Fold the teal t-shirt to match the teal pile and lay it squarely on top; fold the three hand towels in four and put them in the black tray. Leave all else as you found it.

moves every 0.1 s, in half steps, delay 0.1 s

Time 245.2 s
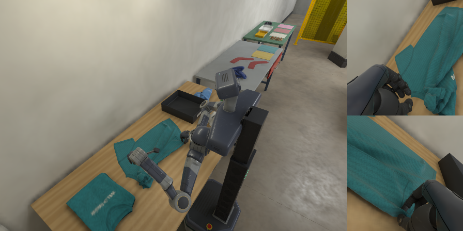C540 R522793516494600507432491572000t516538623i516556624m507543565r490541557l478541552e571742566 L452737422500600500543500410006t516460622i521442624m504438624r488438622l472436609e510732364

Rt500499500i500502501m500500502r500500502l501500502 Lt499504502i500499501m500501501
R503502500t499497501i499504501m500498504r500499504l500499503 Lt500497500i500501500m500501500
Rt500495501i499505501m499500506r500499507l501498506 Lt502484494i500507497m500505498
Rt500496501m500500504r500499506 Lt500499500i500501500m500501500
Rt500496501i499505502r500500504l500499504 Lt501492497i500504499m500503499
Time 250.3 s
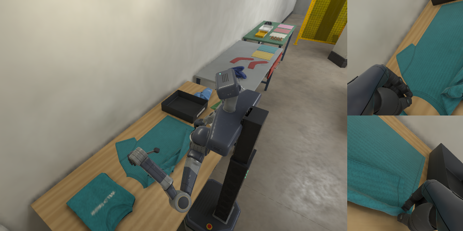C540 R553792548496600503418495557000t515541625i516556626m507545564r490542558l478541552e629708579 L452736422500600500543500410000t515456624i521447626m504449625r488449622l473447609e510732364

Ri500502499
Rt500497500m500500502r500500502l500500502
Rt500499500l500500502
Rt500502500i500498500m500500504r500499503l501499503
Rt501509498i501492498m500500501r499500500l501500500 Lt500498499
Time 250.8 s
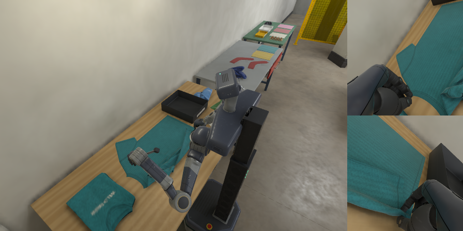C540 R553792548496600503418495557000t515536624i516557625m506544572r490541565l478540558e629708579 L452736422500600500543500410000t515456624i521447626m504449625r488449622l473447609e510732364

Rt501515495i502486495m500500497r500500497l501500497 Li500502499
Ri502487495m500500497l501500497
Rt501511496i502489496m500500498r500500498l500500498
Rt501508497i502492497l501500500
Rt500501499i500499499m500500502r500500502l500500502 Li500503499
Rt499496501i499504501
R500498500t499494501i498506501m500499503r500500502
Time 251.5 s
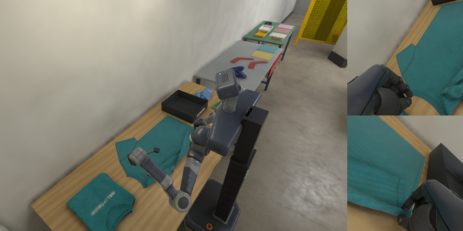C540 R553792548496600503418495557000t515538623i516556625m507544571r490540563l479539557e629708579 L452736422500600500543500410000t514456624i522446626m504449625r488449622l473447609e510732364

Rt500492501i499507501m500500502r500500502l500500502
Rt500496500 Lt501498499
Ri500502500
Rt500498500i500502500
Ri500502500
R502498501
Lt501497500i499503499
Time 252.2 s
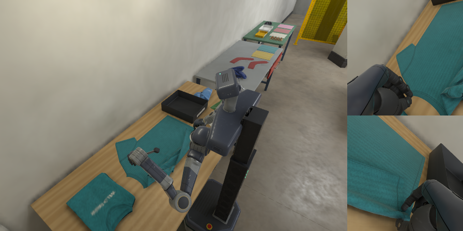C540 R552792548496600503418495557009t515530624i515563626m507544574r490540566l479539559e629708579 L452736422500600500543500410000t515456623i522447626m504449625r488449622l473447609e510732364

Rt500498500i499503500
Rt500497500
R501498498
Ri500501500
hold
